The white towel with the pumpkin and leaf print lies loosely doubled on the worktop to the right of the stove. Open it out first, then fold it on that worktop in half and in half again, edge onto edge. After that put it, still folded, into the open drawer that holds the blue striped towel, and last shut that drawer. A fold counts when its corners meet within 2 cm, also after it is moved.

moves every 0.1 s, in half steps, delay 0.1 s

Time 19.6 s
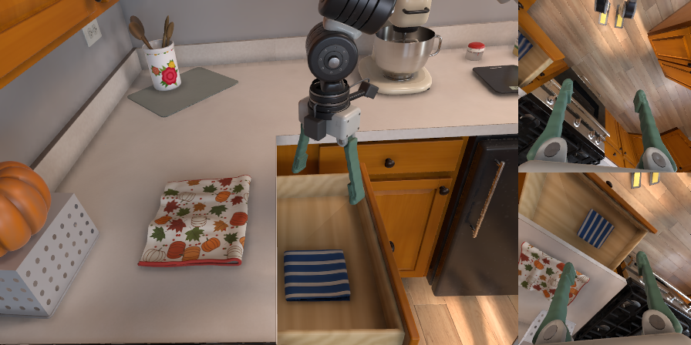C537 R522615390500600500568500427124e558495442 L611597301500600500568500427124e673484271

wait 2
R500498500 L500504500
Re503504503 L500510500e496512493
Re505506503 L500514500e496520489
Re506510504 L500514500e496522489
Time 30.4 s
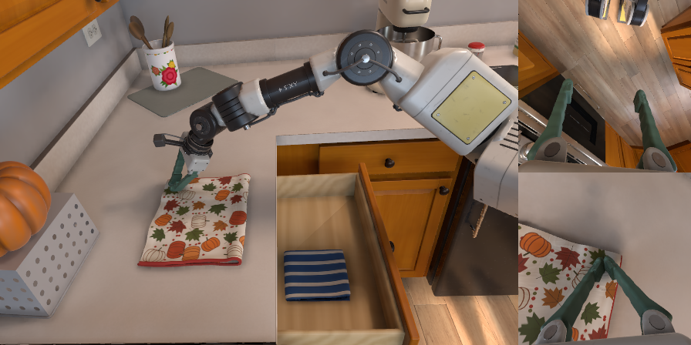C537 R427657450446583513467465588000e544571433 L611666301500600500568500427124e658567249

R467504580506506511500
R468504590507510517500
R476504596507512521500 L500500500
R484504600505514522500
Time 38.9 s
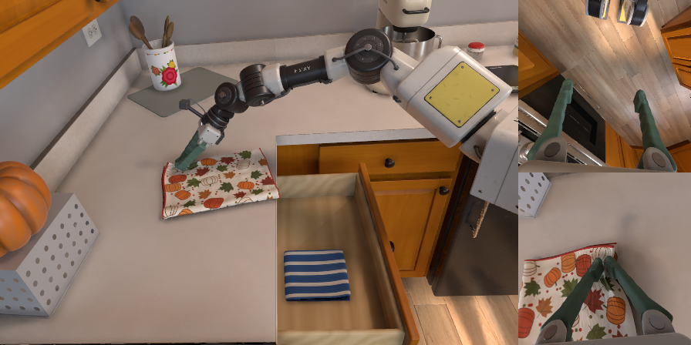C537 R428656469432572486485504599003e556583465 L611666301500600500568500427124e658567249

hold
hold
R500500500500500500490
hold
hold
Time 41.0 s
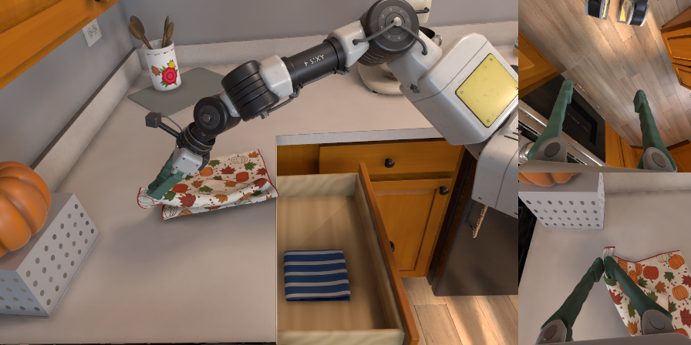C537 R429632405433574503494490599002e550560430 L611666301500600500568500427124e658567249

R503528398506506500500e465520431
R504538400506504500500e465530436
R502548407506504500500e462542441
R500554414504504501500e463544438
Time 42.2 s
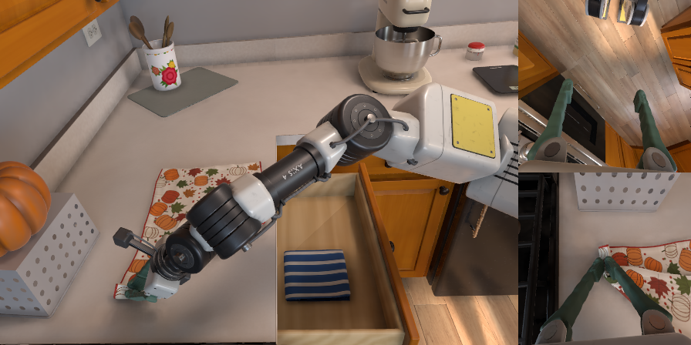C537 R422655364434573520507479598002e533586391 L611666301500600500568500427124e658567249

hold
hold
R500500500500500500527
R500500500
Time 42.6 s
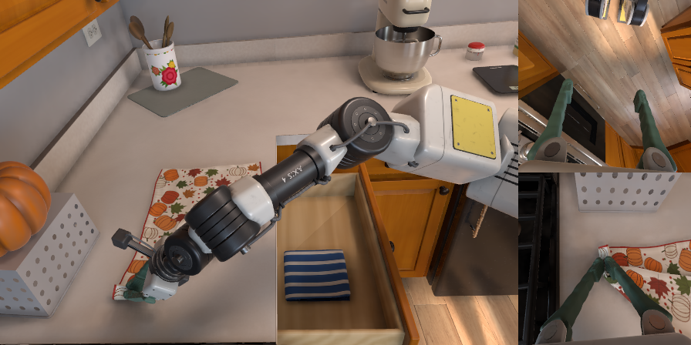C537 R422655364434572520507479598002e532587390 L611666301500600500568500427124e658567249

hold
hold
hold
hold
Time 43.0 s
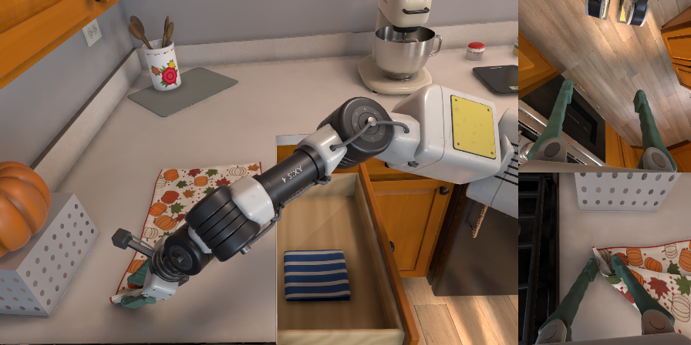C537 R422655364434572520507479598029e532587390 L611666301500600500568500427124e658567249

R500496500
R500480500
R500460506500500500503e502492506
R501450529
R502454558500500500506
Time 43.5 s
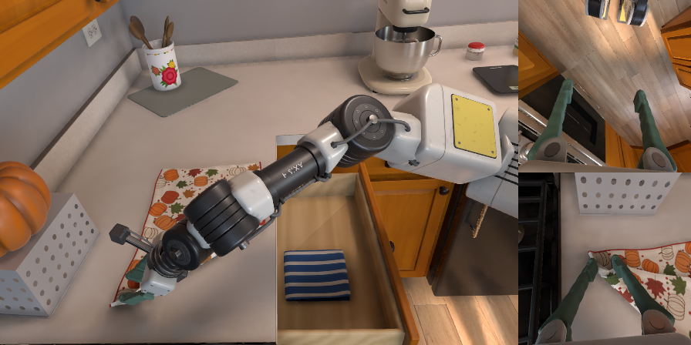C537 R422649365434572520507479598029e533585392 L611666301500600500568500427124e658567249

R505468580499498498500
R508484592497492497500
R513498588494482494500
R522506577490474488503
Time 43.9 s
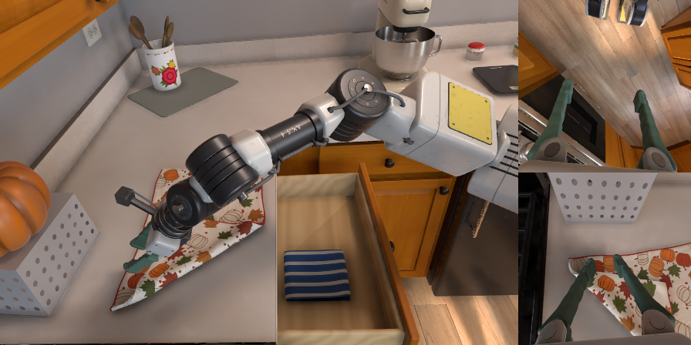C537 R424643382434573516502480598035e535580415 L611666301500600500568500427124e658567249

R528510567489468487500
R529510564489466487500e519528618
R529512564489466485500e520536603
R529512564489466485503
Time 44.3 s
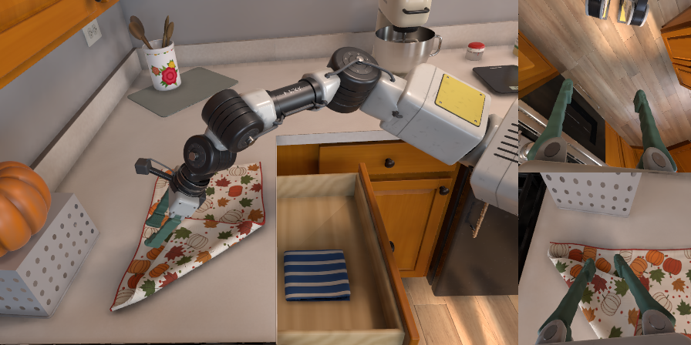C537 R429645395439579498481488597038e538582435 L611666301500600500568500427124e658567249

R528510562489466485500
R530510560489468487500
R524508549490474488500
R516506537493480492500
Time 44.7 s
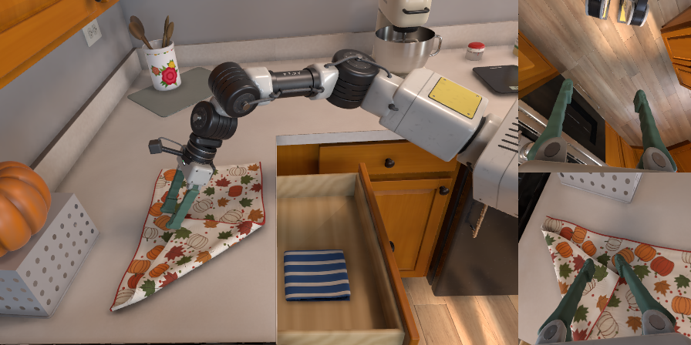C537 R436647408451584477456499590041e543589451 L611666301500600500568500427124e658567249

R509504520
hold
hold
hold
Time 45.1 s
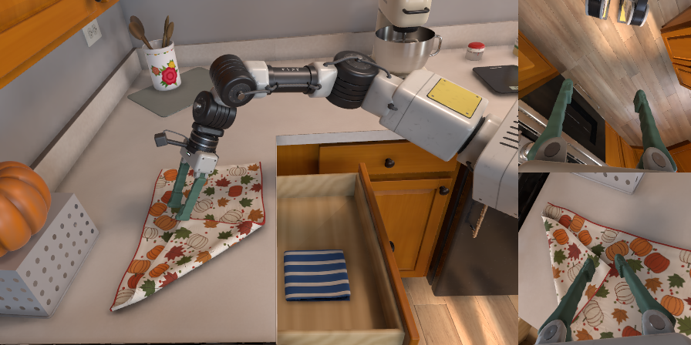C537 R438648413456585470449504586041e544590453 L611666301500600500568500427124e658567249

hold
hold
hold
R497500499
hold
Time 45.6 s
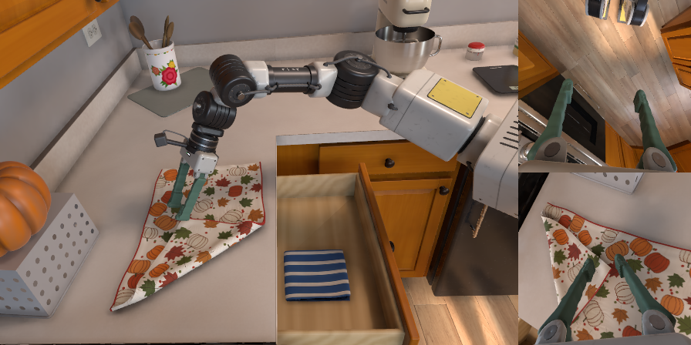C537 R438648413456585470449504586041e543590453 L611666301500600500568500427124e658567249

hold
hold
R502514499
R504528501500502500500
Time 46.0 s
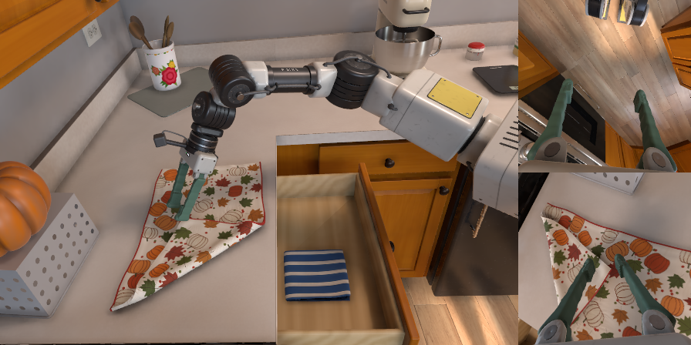C537 R438649413456585470449504586041e543591453 L611666301500600500568500427124e658567249

R503536501
R500532500500502500493
R503520497
R504508494500500500480
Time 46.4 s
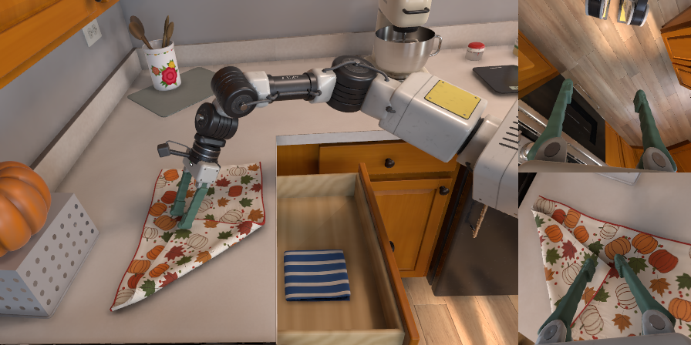C537 R438656413455585471450503587035e544594455 L611666301500600500568500427124e658567249

R505502490
R505502488500500500490
R506502487500500500490
R506502487499500498491
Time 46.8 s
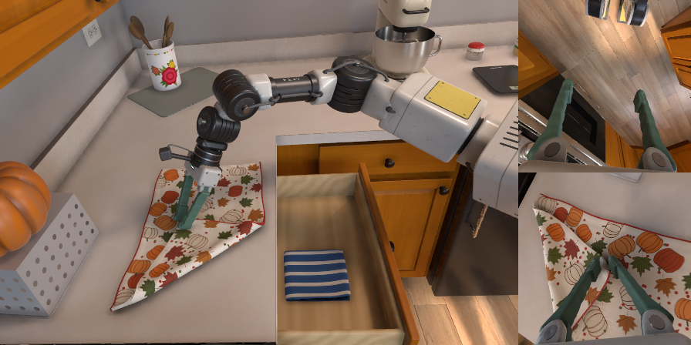C537 R440656410456585471450503586011e544595456 L611666301500600500568500427124e658567249

R505500490500500500494
R504500492500500500500
hold
hold
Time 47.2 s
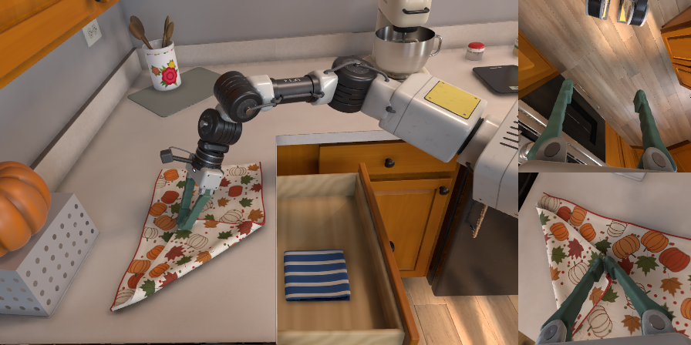C537 R440656409456585471450504587004e544595456 L611666301500600500568500427124e658567249

hold
R503486497
R508470491503500501500
R517448476505498503500
R531438461508496504500e506472494
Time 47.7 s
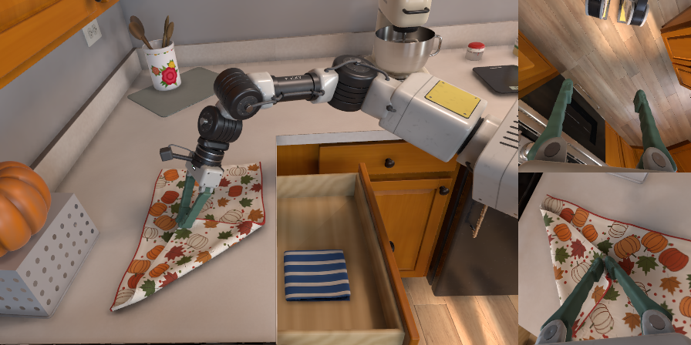C537 R441653408455585471450503586004e544593456 L611666301500600500568500427124e658567249

R543438444510494505500e506472492
R552450433512494505500e509462489
R558464425513492506500e512450486
R561476422513492506500e515444481
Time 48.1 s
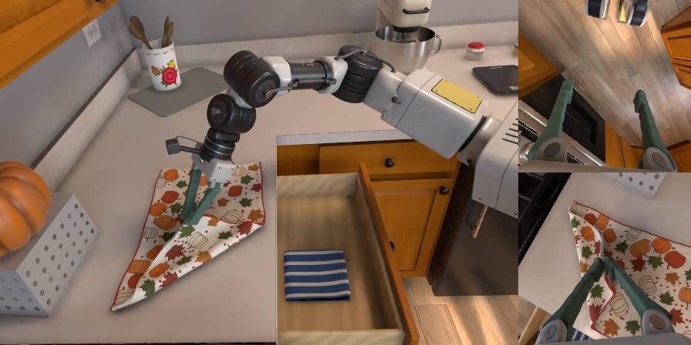C537 R451640394453585476446494584003e547584453 L611666301500600500568500427124e658567249

R563492421514492506500e510450472
R561504422514492506500
R560516420513492506500
R557526423513492506500
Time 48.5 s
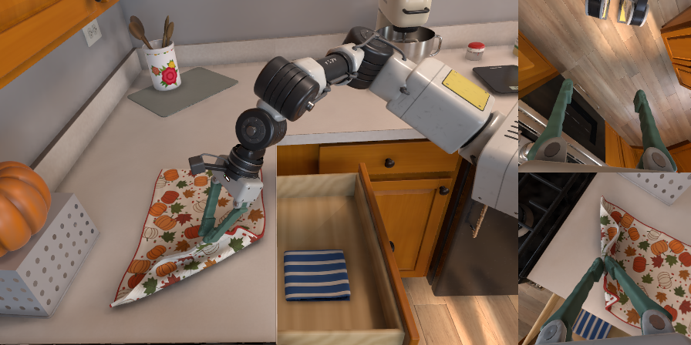C537 R464639377449585483443482580003e548574446 L611666301500600500568500427124e658567249

R555540430512494505500
R551548435510494505500
R540552447508494504500
R528552464507494502500
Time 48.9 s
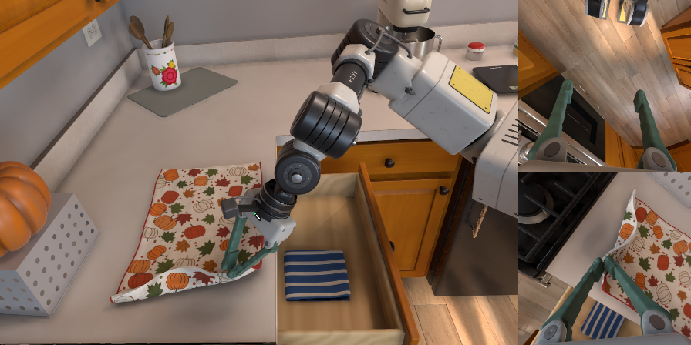C537 R475647362446583488440472575003e545569435 L611666301500600500568500427124e658567249

R518542477
R512528484502498499500
R508514491
hold
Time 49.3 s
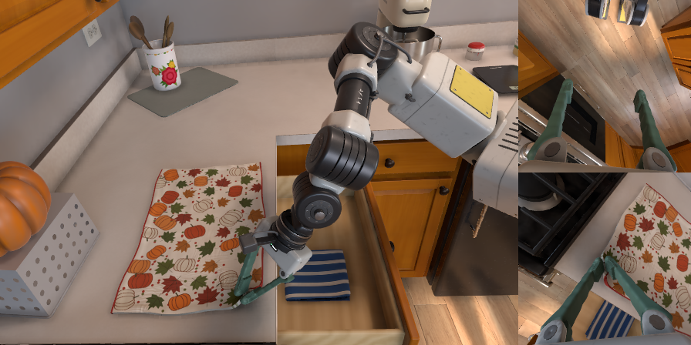C537 R479655357446583490439469573003e544570431 L611666301500600500568500427124e658567249

hold
hold
hold
hold
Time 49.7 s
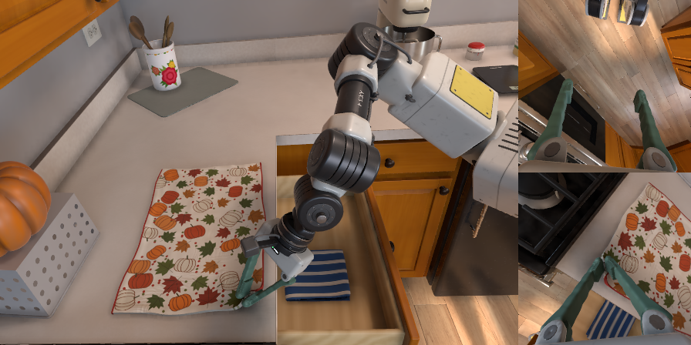C537 R479656357446584490439470573003e544570431 L611666301500600500568500427124e658567249

R501500502
hold
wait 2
R499500503501500502505
R499500503501500502518
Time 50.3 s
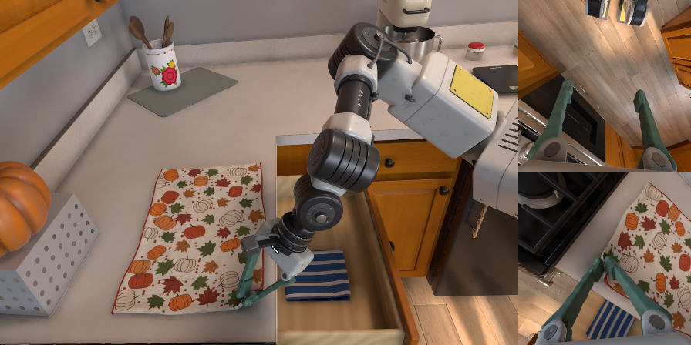C537 R479656357446583490439469573003e544570431 L611666301500600500568500427124e658567249

R497498503500500500500
R497494503500500500522
R499480503
R498464501
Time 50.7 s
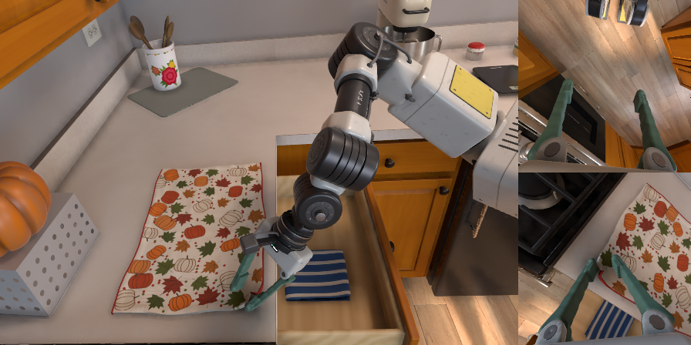C537 R479654358445583490439469573030e544569432 L611666301500600500568500427124e658567249

R488450495496506499500e506490500
R475448493491512497504
R455468496484520495500
R436488497480526496500
